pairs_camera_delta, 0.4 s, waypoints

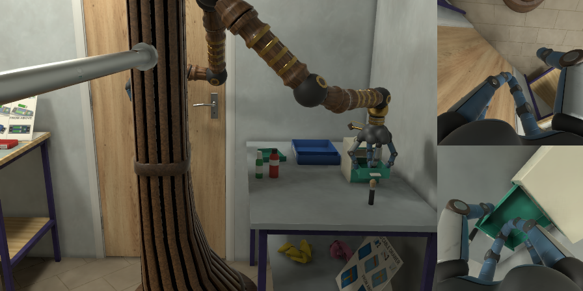R 619 82 1712, 1 94 33, 100 1 -4, 97, tips 0 -58 178, 6 1 178, 0 59 178, -6 0 177. L -410 -190 2194, 1 96 28, -1 28 -96, 150, tips 0 85 178, 8 0 181, 0 -85 179, -4 0 181. Base. Camera 1460, -1 -96 -28

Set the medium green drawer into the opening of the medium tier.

R: position x=+0 y=-1 z=+1 rotation rx=+0.2 ry=+0.0 rz=-0.1 grip=-23 thumb thumb_x=+0 thumb_y=-10 thumb_z=-1 index index_x=-44 index_y=-1 index_z=-41 middle middle_x=+0 middle_y=-3 middle_z=-3 ring ring_x=+44 ring_y=+1 ring_z=-40 | L: position x=+0 y=+0 z=+0 grip=-1 thumb thumb_x=+0 thumb_y=+1 thumb_z=+0 index index_x=-52 index_y=+0 index_z=-47 middle middle_x=+0 middle_y=+0 middle_z=+0 ring ring_x=+51 ring_y=+0 ring_z=-46 | base forward=+0 left=+0 turn_left=+0.0
